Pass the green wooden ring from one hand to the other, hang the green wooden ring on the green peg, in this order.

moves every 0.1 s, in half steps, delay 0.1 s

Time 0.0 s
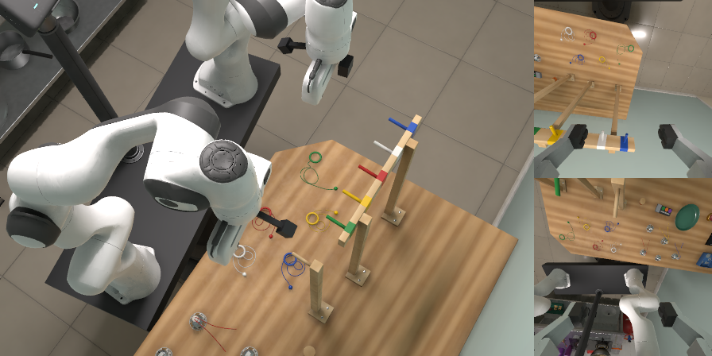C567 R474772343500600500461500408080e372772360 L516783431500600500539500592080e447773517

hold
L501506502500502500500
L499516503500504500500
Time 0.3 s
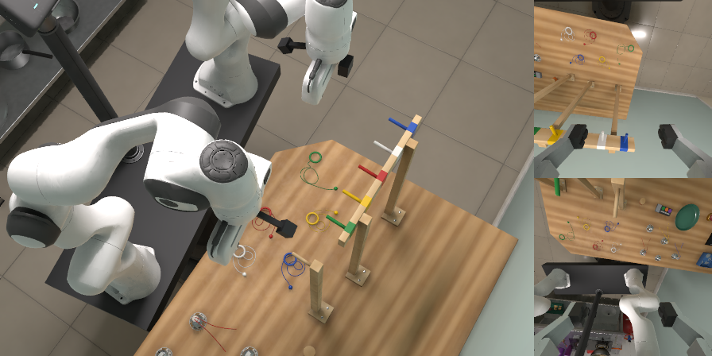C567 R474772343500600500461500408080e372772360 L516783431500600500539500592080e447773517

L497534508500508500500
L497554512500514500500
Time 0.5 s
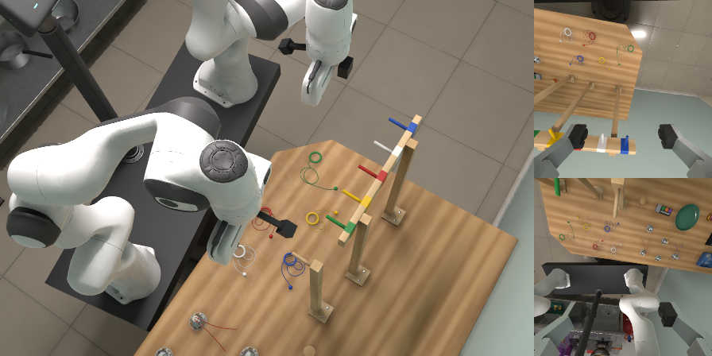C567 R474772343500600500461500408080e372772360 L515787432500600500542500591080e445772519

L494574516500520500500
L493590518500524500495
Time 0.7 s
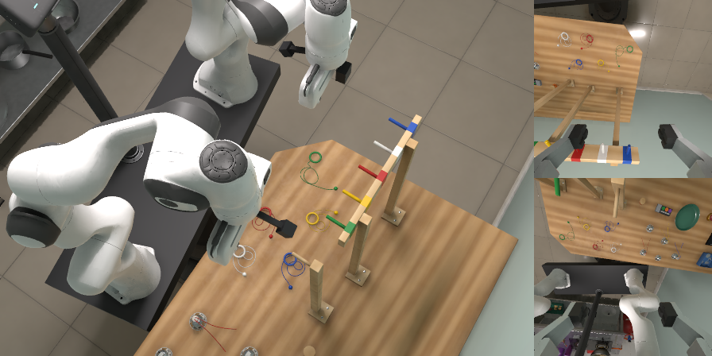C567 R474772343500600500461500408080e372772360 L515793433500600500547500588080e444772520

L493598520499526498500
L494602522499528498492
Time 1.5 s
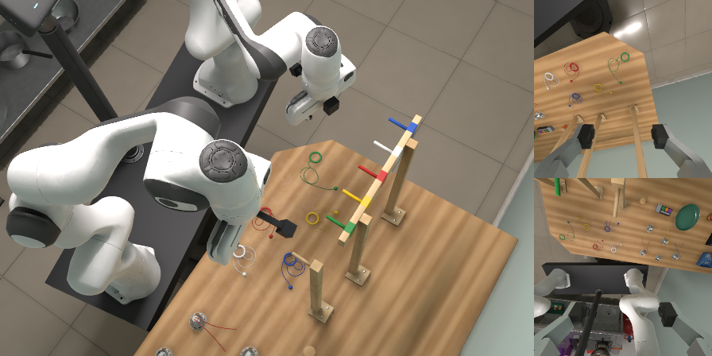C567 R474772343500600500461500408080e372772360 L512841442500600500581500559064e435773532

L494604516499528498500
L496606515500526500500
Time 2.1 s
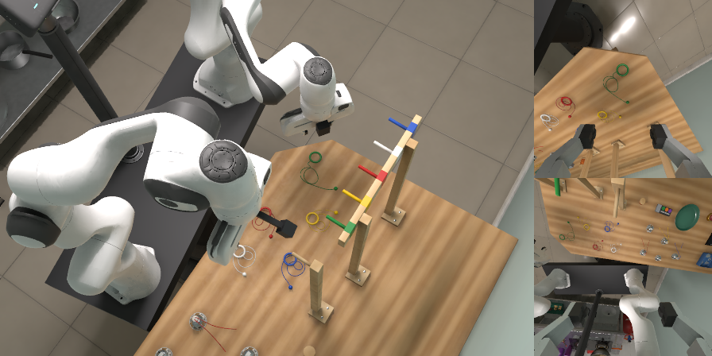C567 R474772343500600500461500408080e372772360 L511876446500600500595500530061e441772527

L498606505500526500500
L498606505499528498500
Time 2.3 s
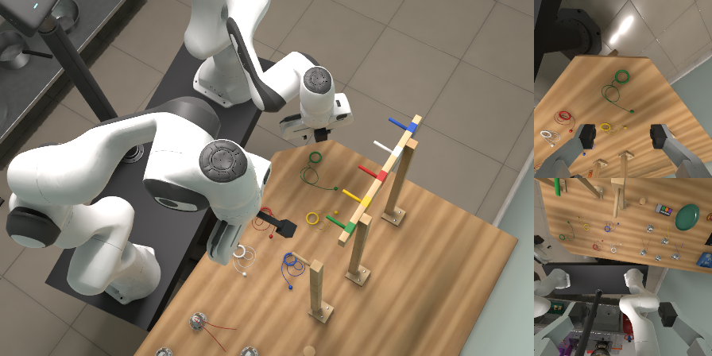C567 R474772343500600500461500408080e372772360 L511885447499600501597500523061e443772525

L498596505497526499500
L499580503497520499500
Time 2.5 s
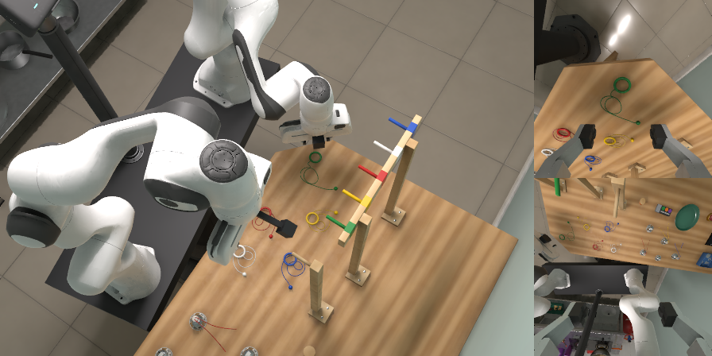C567 R474772343500600500461500408080e372772360 L510896448500600501599500512061e449773518

L501560502499514498500
L500538500499510498500
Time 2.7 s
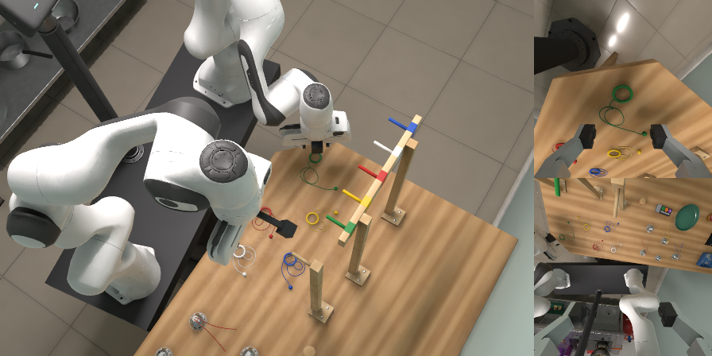C567 R474772343500600500461500408080e372772360 L510905448500600500600500504061e455774510

L502518499
L500506500
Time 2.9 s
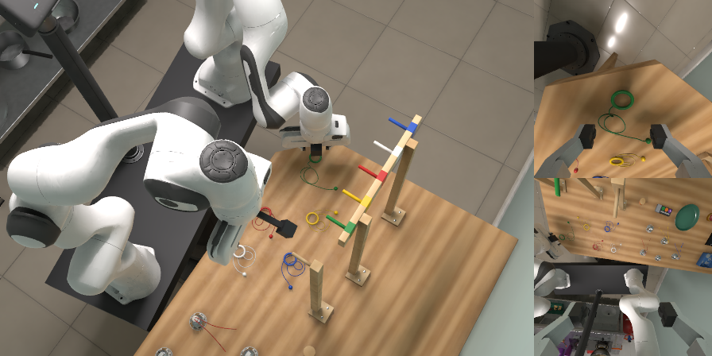C567 R474772343500600500461500408080e372772360 L510908448500600500600500502061e456774509

L500502500
hold
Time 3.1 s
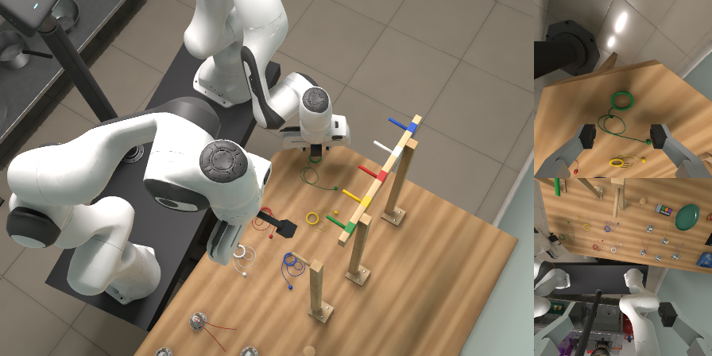C567 R474772343500600500461500408080e372772360 L510908448500600500600500502061e457775509

hold
L499504498
L498514496
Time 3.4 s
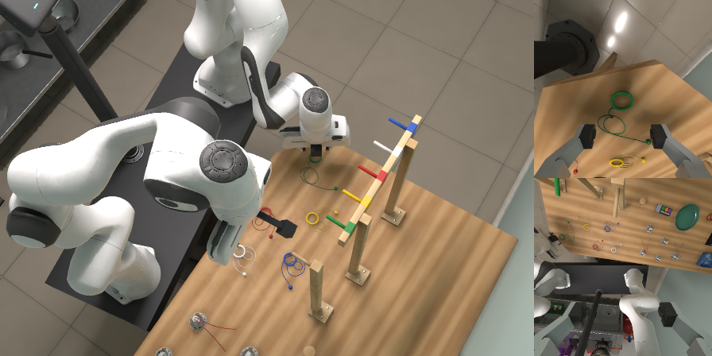C567 R474772343500600500461500408080e372772360 L510908448500600500600500502061e457775509

L500530496501500502500
L501544497
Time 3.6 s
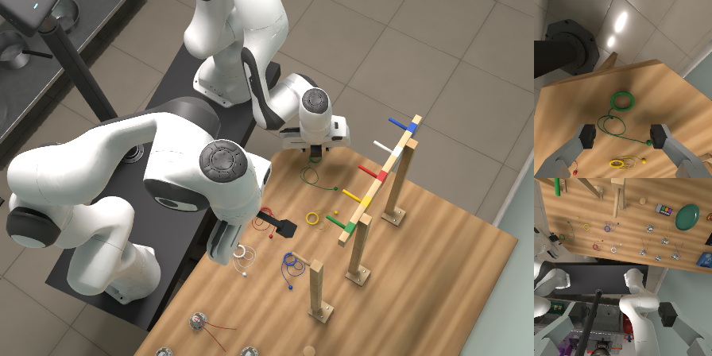C567 R474772343500600500461500408080e372772360 L510910447500600500600500502061e459776505

L499546498
L498540501
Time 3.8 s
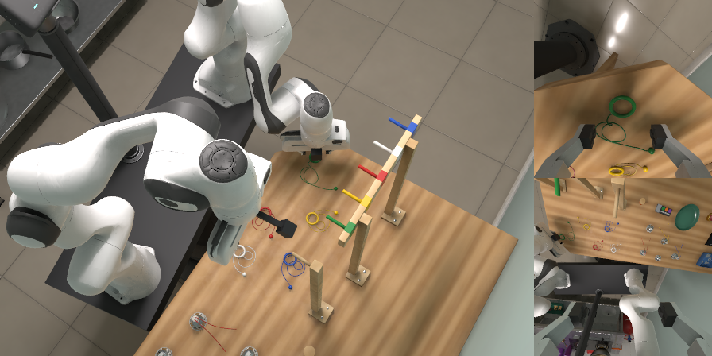C567 R474772343500600500461500408080e372772360 L510914447499600500600501502061e461777503

L498530501
L500522500
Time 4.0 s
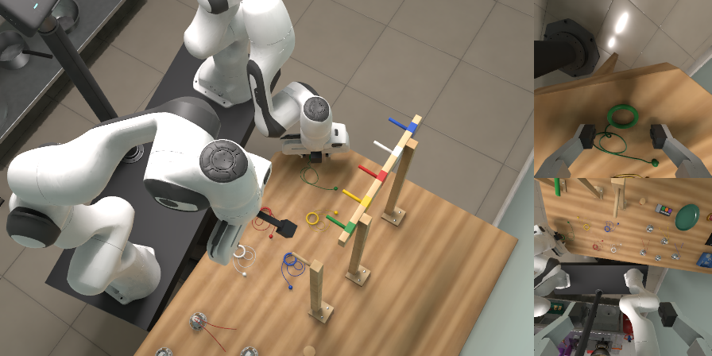C567 R474772343500600500461500408080e372772360 L510918447499600500600501502061e464778500

L500514500
hold
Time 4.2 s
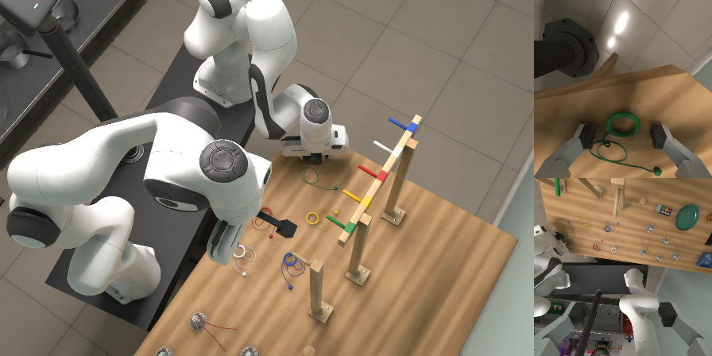C567 R474772343500600500461500408080e372772360 L510921447499600500600501502061e466780497

hold
L500500500500500500460
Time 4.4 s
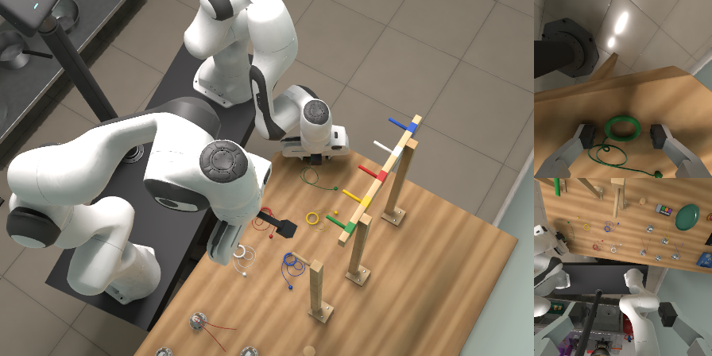C567 R474772343500600500461500408080e372772360 L510922447500600500600500502061e466780497

L500500500500500500460
L500500500500500500460
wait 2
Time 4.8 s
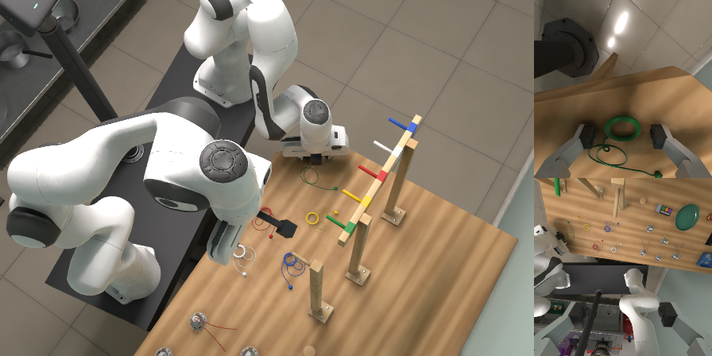C567 R474772343500600500461500408080e372772360 L510922447500600500600500502061e466780497

L500500500500500500460
L500500500500500500490
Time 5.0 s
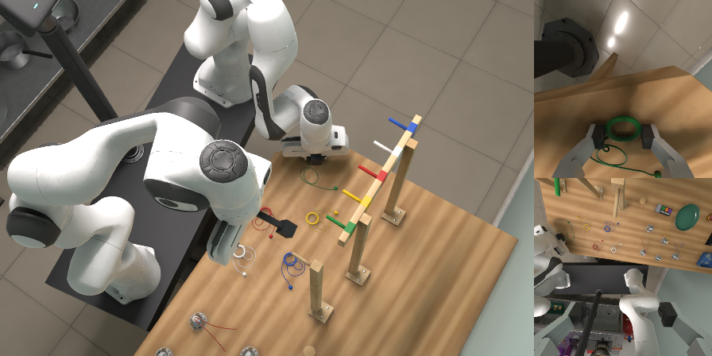C567 R474772343500600500461500408080e372772360 L510922447500600500600500502039e466780497

L500500500500500500490
L500500500500500500490
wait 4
L500490500
L500476500500502500500
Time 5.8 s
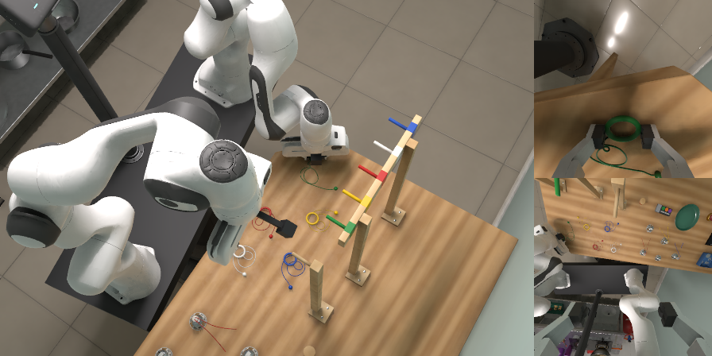C567 R474772343500600500461500408080e372772360 L510922447499600500600501502039e466779498

L500456500500504500500
L500442500498508501500
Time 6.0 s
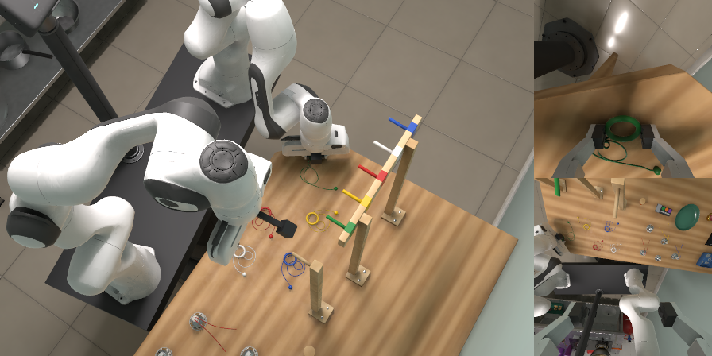C567 R474772343500600500461500408080e372772360 L510918447500600500600500501039e463777501

R500502504502498499500 L499430498493518503500
R498504512506494498500 L498428496487526506500
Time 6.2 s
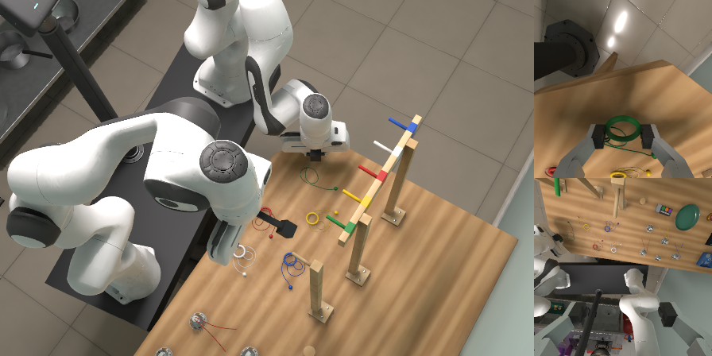C567 R474772343500600500461500408080e372772360 L510913447500600499600500499039e460776504

R497506519509490496500 L498434496483528505500
R498510525512486493500 L498444496481528506500
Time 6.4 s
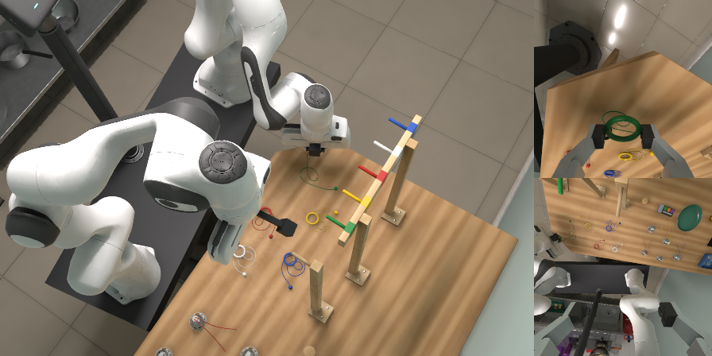C567 R474772345501600503464503407080e370772360 L510903446497600493599502485039e453773513

R499514533518480490500 L498448496478528505500
R498516540520478487500 L498450496476526506500
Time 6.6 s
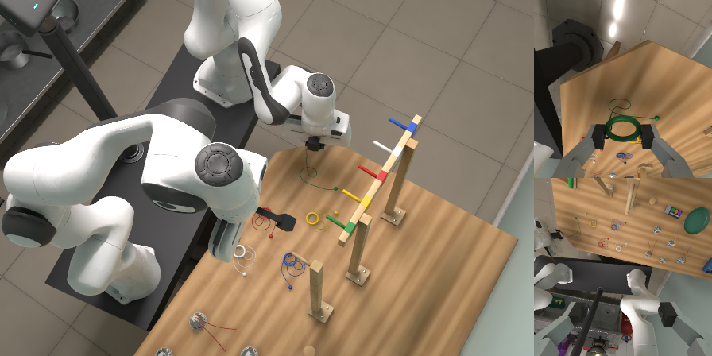C567 R474774348504600508470509405080e367773360 L510897446494599485597502474039e449773518

R499520544522476486500 L498450496476526504500e484498550
R501520543522476484500 L500450496476526504500
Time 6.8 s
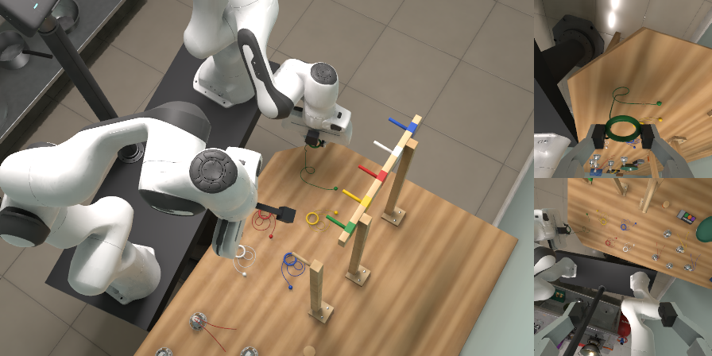C567 R474776353507598517479518404080e363773361 L509892446490597477593501464039e447772524

R503522542523476482500 L500448496475526502500
R503522542523476482495 L498448494476524499500
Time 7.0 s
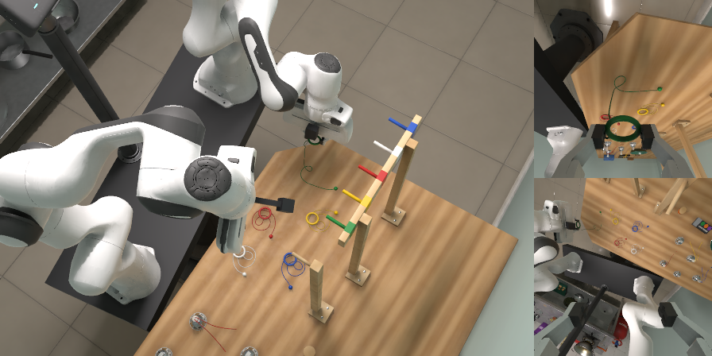C567 R474778356510597524487525404080e362773361 L509888445488595471590499457039e447772527

R504522540520478481500 L498450496476524499500
R507524541520478481493 L500452496474524500500
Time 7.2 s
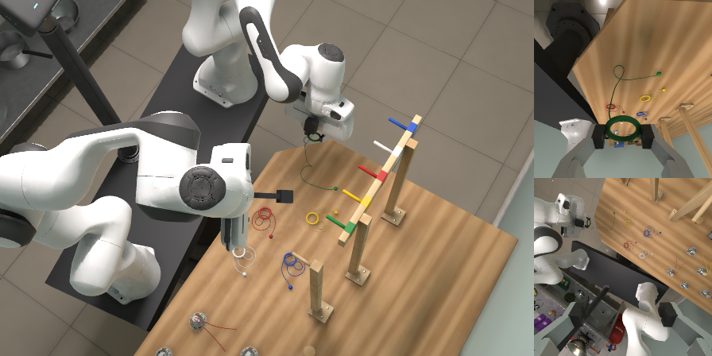C567 R474780361514593533498533406080e358774360 L509882445485592463586494449039e445773532

R505522541519478479500 L498448496473524498500
R507522541518478477500 L498448496472522497500
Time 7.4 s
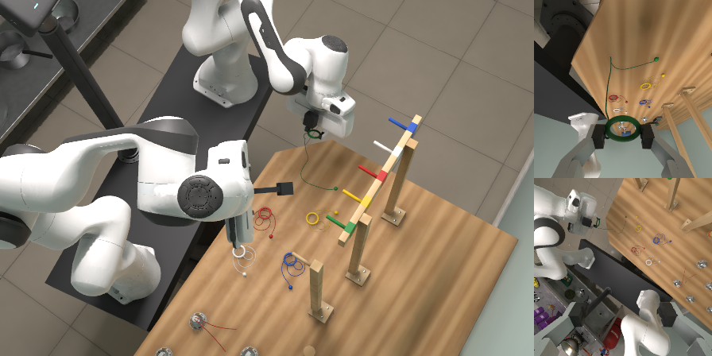C567 R475783367518588543512542410073e353775360 L509875444480587454579486440039e443774539

R508524540520480476500 L498450496472522497500
R510524539520482476496 L498450494473522494500
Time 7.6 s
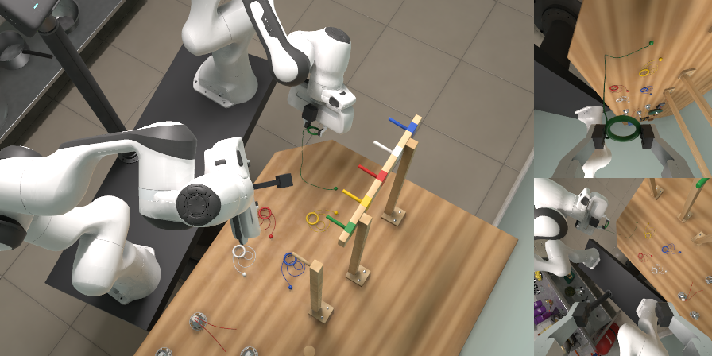C567 R475785370520585549521545413073e351776359 L509871444478583449574480436039e443775542

R510524539518482475500 L499448494473520494500
R508522540517482473500 L498448496471520493500
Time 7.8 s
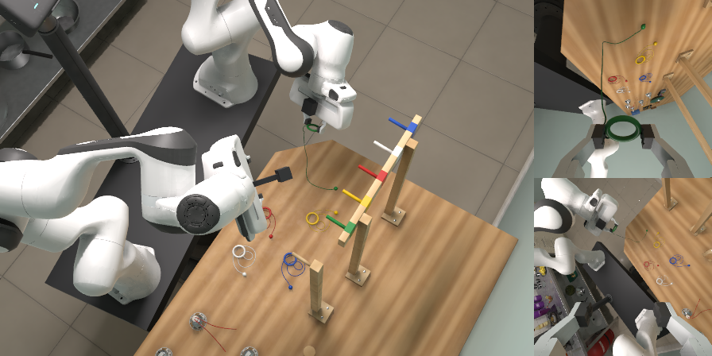C567 R477789376524577559534550420069e348777358 L508864443475577441566469432039e442776548

R512524538517482473500 L498450496471520493500
R512524538517484473496 L498450496471518493500
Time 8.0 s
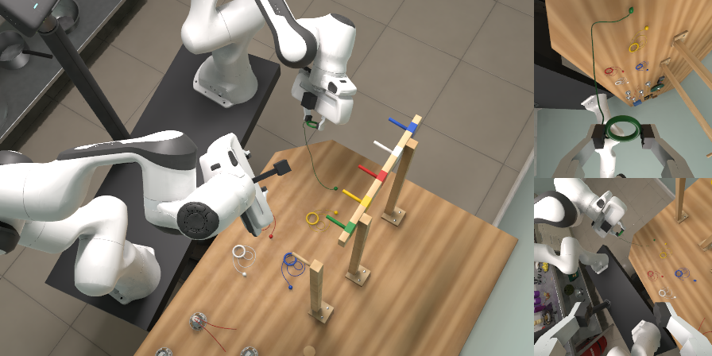C567 R478790379527572564542551425069e347777357 L508859443473572436562462431039e442777551

R515522539518484471500 L499450494470518491500
R515520539517486469500 L498448494469516489500
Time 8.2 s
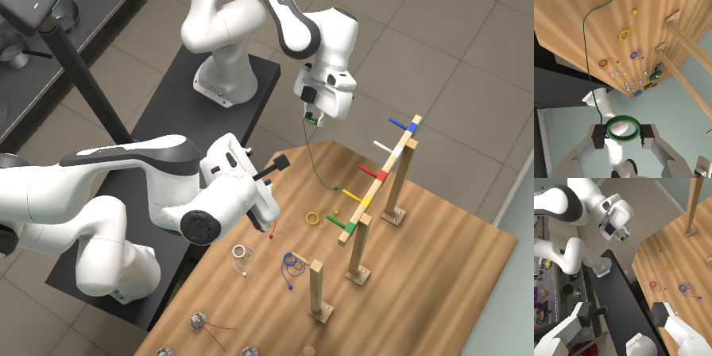C567 R479794384530563572555550433065e345778355 L508852442470564429553450432039e443780557

R516522537516488471500 L498448494471516488500
R514520538515488470496 L498448494469516489500
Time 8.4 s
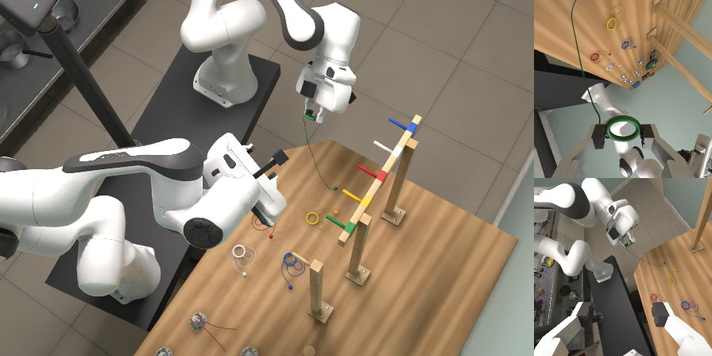C567 R481795388532557576562548438065e345778354 L508848442469559425548442434039e443781559

R517522539515488470500 L500450496469514489500
R517522539515490470500 L498450496469512489500
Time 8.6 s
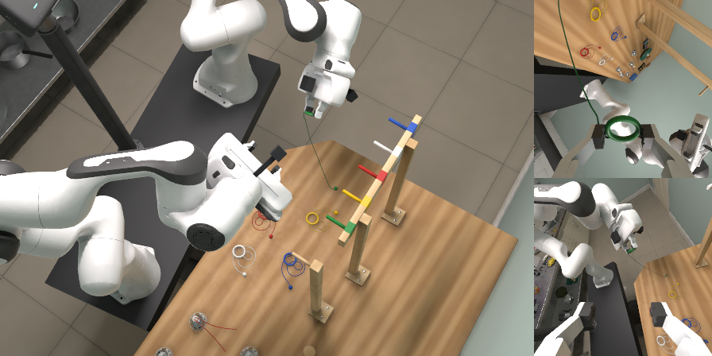C567 R482797392534549581570544444061e345778352 L508842441466551421541433439039e445783563

R517518539515492470500 L496448495468510487500
R520518537514492468500 L497448493470510487500
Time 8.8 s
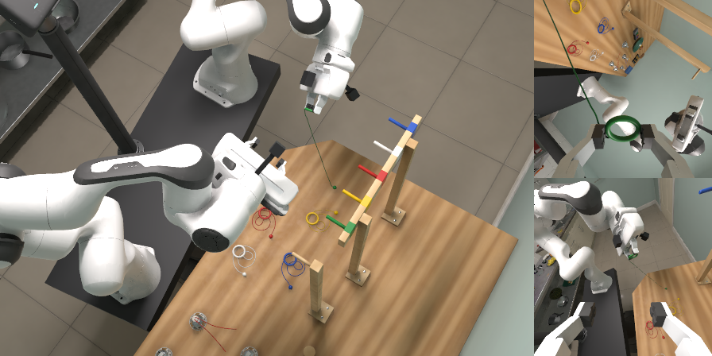C567 R484800396535540585578538450061e347777350 L507837441465543417535424445039e446785566

R521518539514494468500 L498448494470510485500
R518516538517494469500 L498448494468508486500
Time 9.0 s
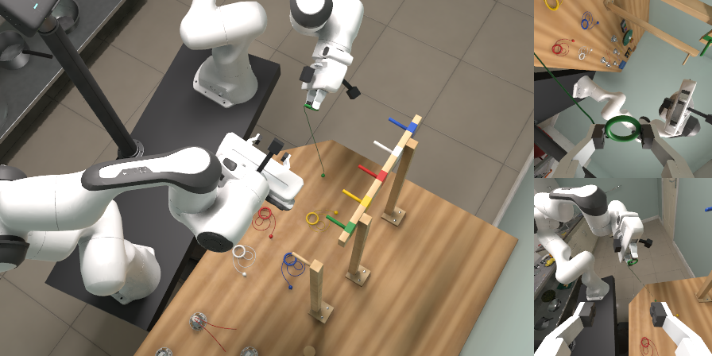C567 R487802401537528588585529455061e351776348 L507829440463533413527414456039e448788571

R518514538516496467500 L498450494468506486500
R524516540514498468500 L497450493468506486500
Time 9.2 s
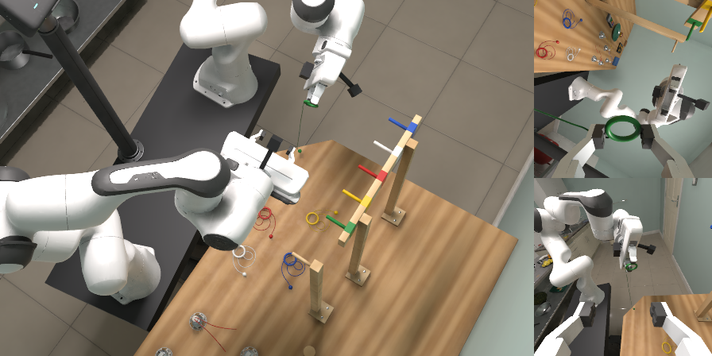C567 R489804406538518591589521459061e354775348 L507824439462524411520408466039e451791575

R530516550513498470500 L497450493468506486500
R537516560512498473500 L499452494470504487500
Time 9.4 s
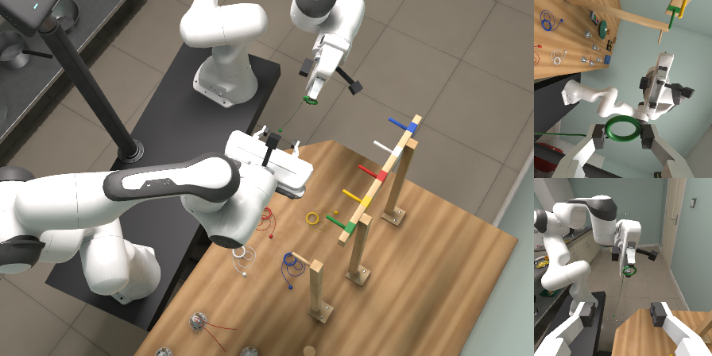C567 R491805409539511592591513460061e356775348 L506819438462518409515404475039e452792576

R538512562508500483500 L498458494473502488500
R534508555504500494500 L496464495478500490500
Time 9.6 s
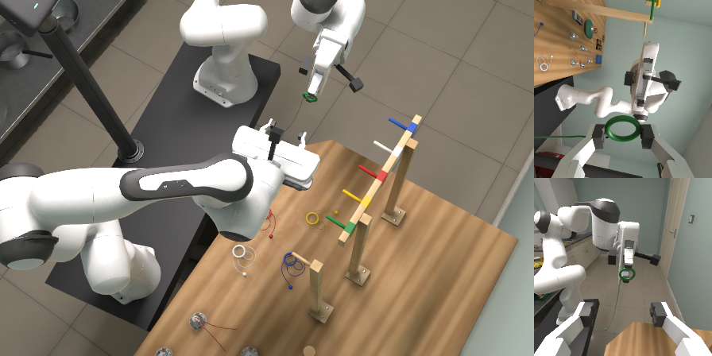C567 R496808417539502592592504461061e366773351 L506813438461508408508401488039e457796579

R525504539 L498476496486500493500
R517502523 L500486496492500497500
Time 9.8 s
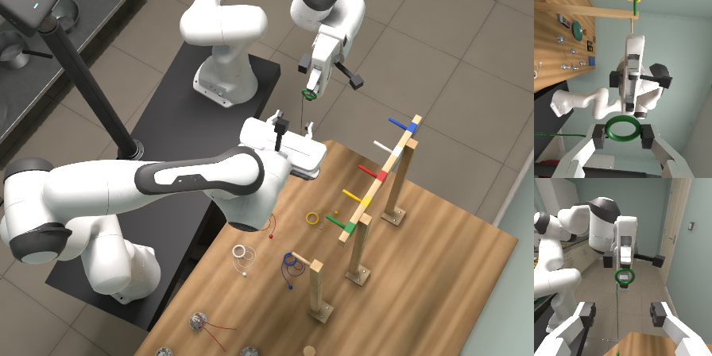C567 R500808423539500592592503461061e370772353 L506809437461502408504400496039e458797580

R505498511 L497494497495500498500
hold
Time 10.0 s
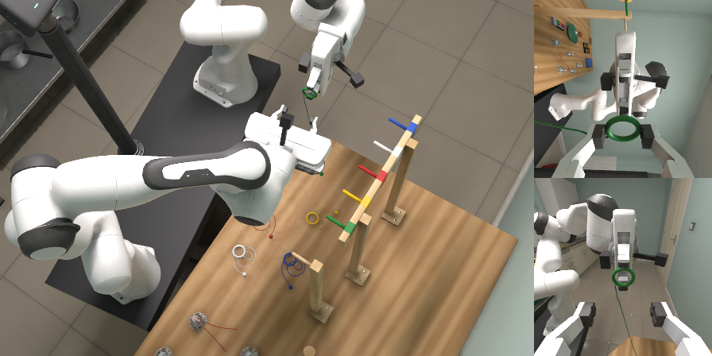C567 R501808425539500592592503461061e372772354 L506808437461500408503400498039e459798580

hold
R501500497
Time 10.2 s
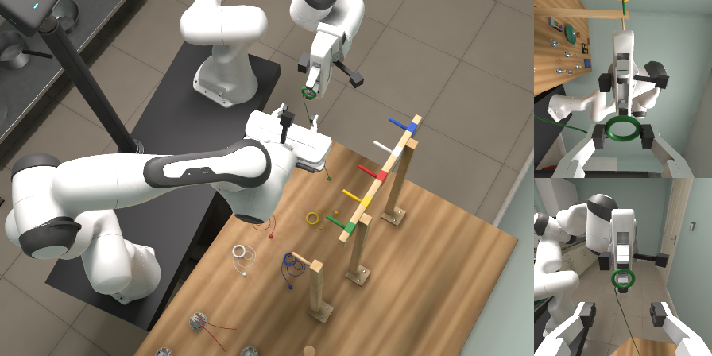C567 R501808425539500592592504461061e371772354 L506808437461500408503400499039e459798581

hold
hold
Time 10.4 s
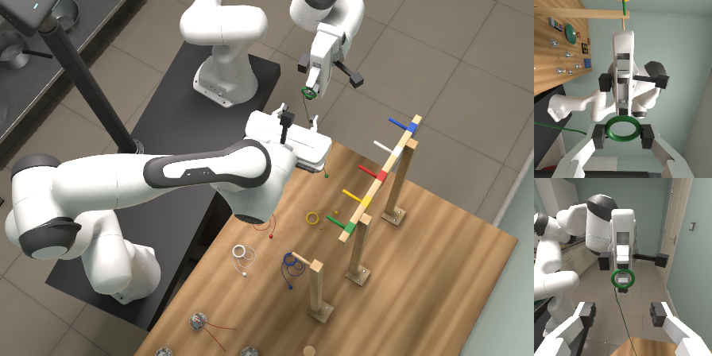C567 R501808425539500592592504461061e371772354 L506808437461500408503400499039e459798581

hold
L501500502
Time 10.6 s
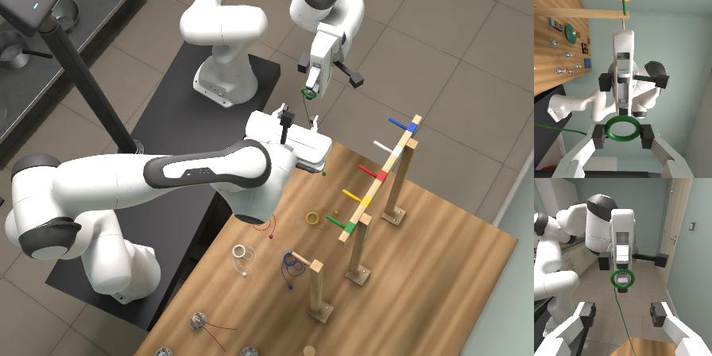C567 R501808425539500592592504461061e372772354 L506808437461500408503400499039e459798580

hold
hold
